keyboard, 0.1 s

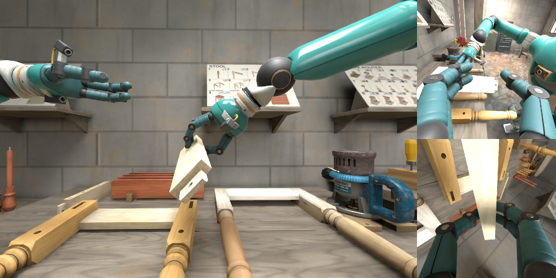R -31 19 394, -70 60 40, -70 -69 -19, 16, tips 0 -15 145, 12 18 146, -12 18 146. L -182 -103 292, 99 8 -10, -10 -4 -99, 48, tips 0 33 146, 12 -32 147, -12 -32 146. Base. Head -7 0. Camera 958, 0 0 100, 100 0 0

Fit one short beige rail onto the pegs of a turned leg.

R> d2 f3 w7 i5 q3 l4 x15
